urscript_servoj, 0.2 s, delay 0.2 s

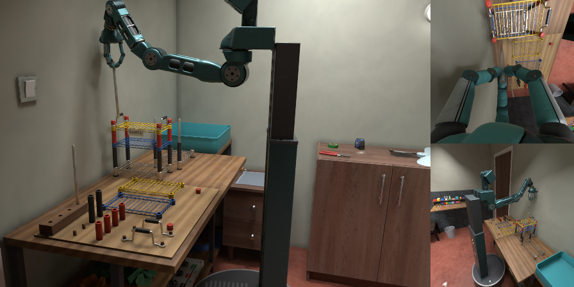R joints 8 92 55 -25 -113 -161, 626 -121 532, -4 -1 -100, -71 70 3, 6, tips 0 -10 151, 11 6 151, -9 5 152. Torso joints 661. Base. Camera 17 1510 603, 9 -97 -24, -100 -9 2
servoj([0.1373, 1.6079, 0.9629, -0.4437, -1.9807, -2.8160])
rq_move(245)
set_thumb([0.000, -0.010, 0.151])
set_index([0.011, 0.006, 0.151])
set_middle([-0.009, 0.005, 0.152])
set_torso([0.661])
set_base([0.000, 0.000, 0.0000])

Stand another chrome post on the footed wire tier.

servoj([0.3299, 1.5911, 1.0048, -0.4103, -1.9779, -2.8410])
rq_move(239)
set_thumb([0.000, 0.008, 0.140])
set_index([-0.013, -0.008, 0.134])
set_middle([0.015, -0.009, 0.134])
